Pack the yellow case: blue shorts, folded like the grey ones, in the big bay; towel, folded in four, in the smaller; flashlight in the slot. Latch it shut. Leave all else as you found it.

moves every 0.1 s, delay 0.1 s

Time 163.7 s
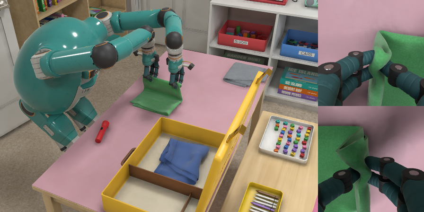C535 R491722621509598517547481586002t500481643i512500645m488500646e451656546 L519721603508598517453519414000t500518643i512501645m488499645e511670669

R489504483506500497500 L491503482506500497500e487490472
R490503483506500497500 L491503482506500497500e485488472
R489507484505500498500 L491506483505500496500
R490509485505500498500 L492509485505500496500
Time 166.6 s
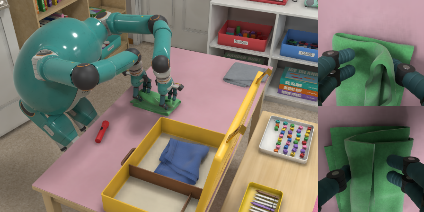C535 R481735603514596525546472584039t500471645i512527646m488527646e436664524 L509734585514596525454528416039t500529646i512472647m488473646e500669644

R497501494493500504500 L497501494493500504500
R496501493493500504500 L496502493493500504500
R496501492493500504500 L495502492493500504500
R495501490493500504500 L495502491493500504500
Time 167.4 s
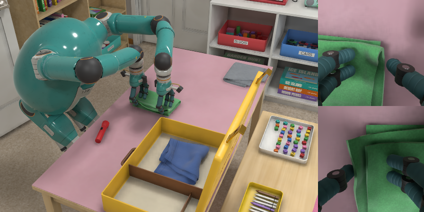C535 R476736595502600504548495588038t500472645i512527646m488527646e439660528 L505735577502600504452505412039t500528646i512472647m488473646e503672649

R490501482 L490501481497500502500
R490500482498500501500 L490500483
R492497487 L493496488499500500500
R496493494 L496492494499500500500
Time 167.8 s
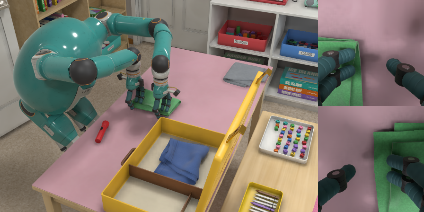C535 R472736587500600500548500588038t500472645i512527646m488527646e435659525 L501735569500600501452501412039t500528646i512472647m488473646e500673644

R499485499 L499485497
R500479499 L500479499
R500478499 L500478499500499500500
R499482499499501500500 L500481500500498500500
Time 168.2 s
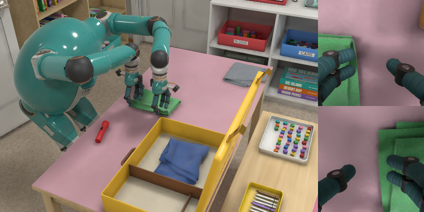C535 R472728586500600500548500588038t500472645i512527646m488527646e432656523 L500727568500600500452500412039t500528646i512472647m488473646e498669643

R500484499500502500500 L501484501500498500500
R500485499500503500500e495491501 L503486503500497500500
R500486499500503500500e495491501 L504486504500497500500
R500487499e495491501 L505485505500497500500
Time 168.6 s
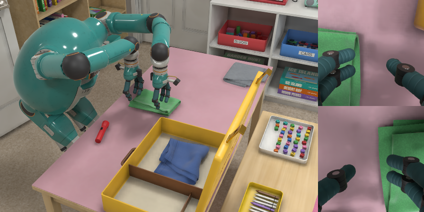C535 R472722586500600500551500586038t500472645i512527646m488527646e430653524 L501721569500600500455500410039t500528646i512472647m488473646e498667643

R500487498500502500500e496494501 L506486506500497500500
R499487498500503501500 L507487508500497500500
R500488499 L508488509500497500500
R500488499500502500500 L508487509500497500500
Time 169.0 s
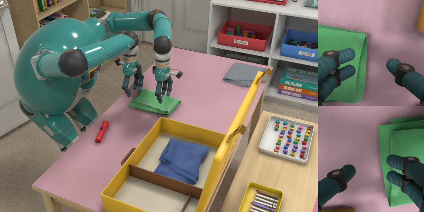C535 R471717585500600500554500584038t500472645i512527646m488527646e428651524 L504715572500600500459500409039t500528646i512472647m488473646e499664646

R500489498500503500500 L509488510500497500500
R500489498 L510489512500497500500
R500490499500502500500 L511491513500497500500
R500491499500502500500 L512491513500497500500
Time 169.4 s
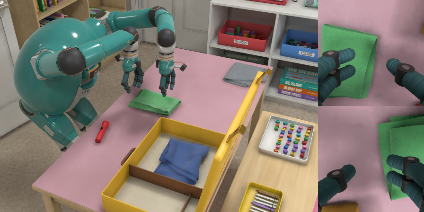C535 R471712584500600500556500583038t500472645i512527646m488527646e427649524 L508710576500600500464500407039t500528646i512472647m488473646e500661650

R500492498500502500500 L513491514
R500492498500502500500 L513491514501498500500
R500493498500503500500 L513492515501497500500
R500494498 L513494515500497500500
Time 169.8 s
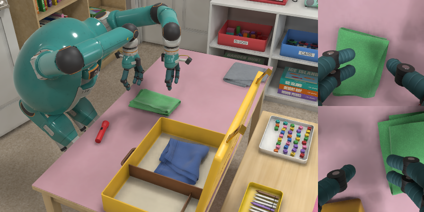C535 R471708584500600500559500581038t500472645i512527646m488527646e426648524 L513707582500600500467500406039t500528646i512472647m488473646e503660655

R500495499500502500500 L514495515500497500500
R501496499 L514495515500498500500
R501496498500502500500 L514496515500498500500e504496513
R500497498 L514497515500498500500e504497513
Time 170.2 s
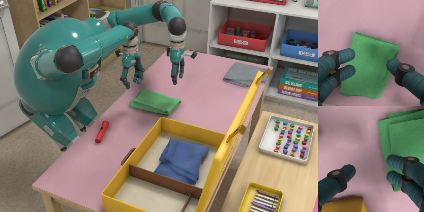C535 R472706583500600500561500579038t500472645i512527646m488527646e425647524 L519704589500600500471500404039t500528646i512472647m488473646e505659661

R500498499500502500500 L513497515500498500500e504498512
R500498499 L513497515500498500500e504499511
R501498498500501500500 L512498514500498500500e503498511
R500499498500501500500 L511499512
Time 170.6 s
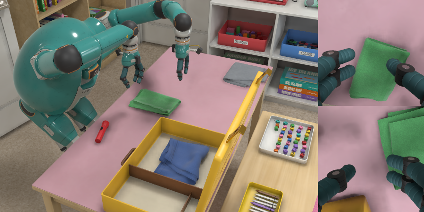C535 R472705582500600500563500578038t500472645i512527646m488527646e424647524 L524703595500600500474500404039t500528646i512472647m488473646e506658666

L507499507500499500500
R500500500
hold
hold
R506500500499504500500t500495500i500505500m500504500 L500500504500498500500
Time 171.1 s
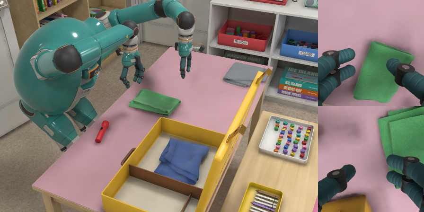C535 R472705582500600500564500577038t500472645i512527646m488527646e424647523 L527703598500600500475500403039t500528646i512472647m488473646e507657669

R512500500499507500500t500494500i500506500m500506500 L500499509500496500500
R515501500500509501500 L501498512500495500500
R516502500500510501500m500503500 L501498513500494501500
R517502500500511500500e509497509 L500498513500493501500
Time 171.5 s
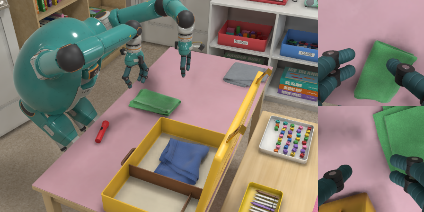C535 R477705582499600500571501570049t500467645i512532646m488532646e428647526 L527702602500600500481500402039t500528646i512472647m488473646e508657674

R517502501499511500500 L500498514500493500500
R518502501499512500500 L501498514500493500500
R518503500500513500500 L501498515501493500500
R518505500500513500500 L500498516501492500500
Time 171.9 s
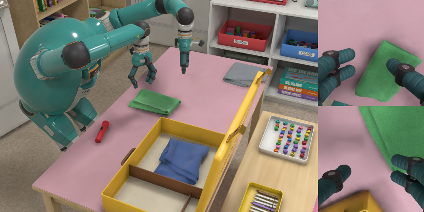C535 R483706582498600499581502559050t500466645i512533646m488533646e431646529 L527701607500600499490499401039t500528646i512472647m488473646e509656678

R518505500500514500500 L500498516500492500500
R519505501499514501500 L500498517500492500500
R518506501499514501500 L500499517500491501500
R517507501500514500500 L499499518500491501500
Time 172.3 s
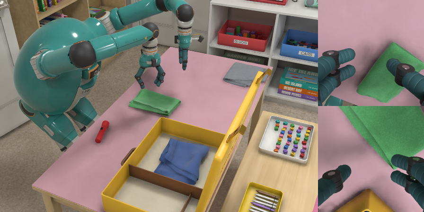C535 R492709583496600499592504539050t500466645i512533646m488533646e438648534 L527701615500600500503500400039t500528646i512472647m488473646e509656687

R516508501500515500500e510501510 L499499518500491500500
R516508501499515500500 L499498517500492500500
R515508502499515500500 L499499518500492500500
R513509502500515501500 L499500518501491500500
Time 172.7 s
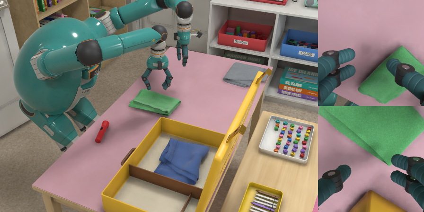C535 R499712583496600499598505517050t500466645i512533646m488533646e442649539 L527700622500600500516500401039t500528646i512472647m488473646e509655695

R512508502500514501500 L499500517501490500500
R512509502500514501500 L499499517500489501500
R511510502500514501500 L499499517500488501500
R510512502500514501500 L499500517500487500500
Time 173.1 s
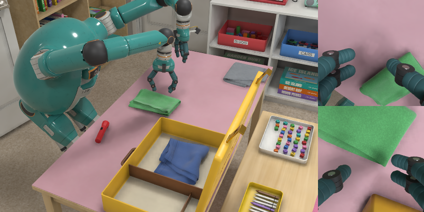C535 R504715584494600500600506498050t500466645i512533646m488533646e445651542 L526700629500600500529500404039t500528646i512472647m488473646e508655700

R509513502500513501500e507504508 L498500516500486500500
R509514502501513501500 L498500516500486500500
R508514502501512501500 L497500515500487500500e495496515
R507515501500512501500 L497500514500488500500
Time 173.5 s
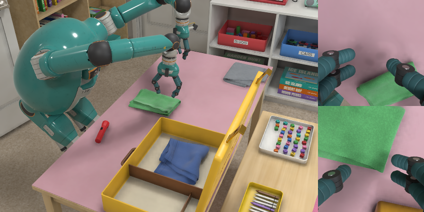C535 R508722585491600502597509476050t500466645i512533646m488533646e450654545 L525700637500600500550500413039t500528646i512472647m488473646e506655709

R506515502500511501500 L498500514500488500500
R506515502501511501500 L498500514501489500500
R505514502501510501500 L498500512500490500500
R504513501500509501500 L498500511500491500500
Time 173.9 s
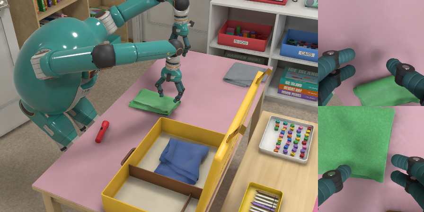C535 R510727586490599504592511462050t500466645i512533646m488533646e452657546 L524700642500600500562500422039t500528646i512472647m488473646e504654713

R503511502500508501500 L498500510500492501500
R502507501 L498499506500495501500
hold
L500500500
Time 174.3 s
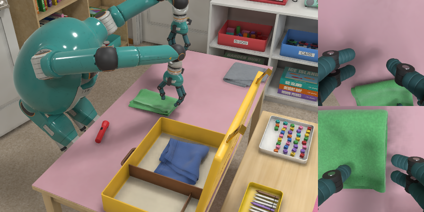C535 R512732587489599506587512452050t500466645i512533646m488533646e453660548 L523700646499600500571500429039t500528646i512472647m488473646e503655717

hold
hold
hold
R500504500
R500509501
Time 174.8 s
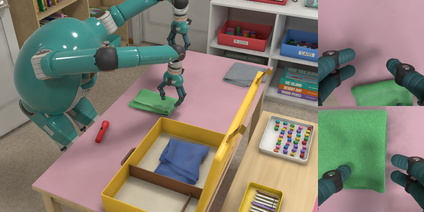C535 R512732587489599506587512452050t500466645i512533646m488533646e453660547 L523700646499600500571500430039t500528646i512472647m488473646e503655717

R499513502
R500513502
R500512502
R500511501
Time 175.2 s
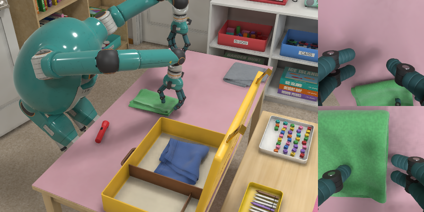C535 R512737587489599506587512452050t500466645i512533646m488533646e454662547 L523700646499600500571500429039t500528646i512472647m488473646e503655717

R500507500
R500502500
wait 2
R500501500
R500502500
